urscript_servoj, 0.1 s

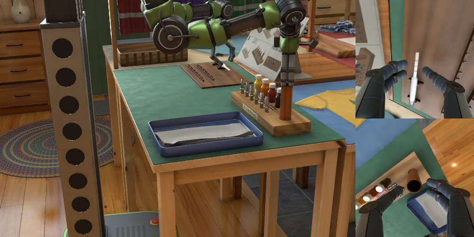R joints 8 14 93 37 -94 111, 571 -224 972, 1 -4 -100, -37 -93 3, 48, tips 0 -33 145, 12 32 146, -12 32 147. L joints 29 17 72 -7 -107 -24, 525 461 867, 36 4 -93, -93 -11 -36, 30, tips 0 24 145, 12 -23 147, -12 -24 146. Torso joints 748. Base. Camera 74 -1561 1389, 10 93 -36, 99 -12 -3
servoj([0.1318, 0.2405, 1.6275, 0.6398, -1.6414, 1.9301]) # right
rq_move(158) # right
set_thumb([0.000, -0.033, 0.145]) # right
set_index([0.012, 0.032, 0.146]) # right
set_middle([-0.012, 0.032, 0.147]) # right
servoj([0.5090, 0.3005, 1.2635, -0.1257, -1.8643, -0.4108]) # left
rq_move(194) # left
set_thumb([0.000, 0.024, 0.145]) # left
set_index([0.012, -0.023, 0.147]) # left
set_middle([-0.012, -0.024, 0.146]) # left
set_torso([0.748])
set_base([0.000, 0.000, 0.0000])

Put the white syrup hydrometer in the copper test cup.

servoj([0.1997, 0.2212, 1.7140, 0.6772, -1.6740, 1.8825]) # right
rq_move(150) # right
set_thumb([0.000, -0.035, 0.145]) # right
set_index([0.012, 0.034, 0.146]) # right
set_middle([-0.012, 0.035, 0.147]) # right
servoj([0.5089, 0.3009, 1.2631, -0.1255, -1.8652, -0.4108]) # left
set_index([0.012, -0.023, 0.146]) # left
set_middle([-0.012, -0.023, 0.146]) # left
set_base([0.000, 0.000, 0.0001])
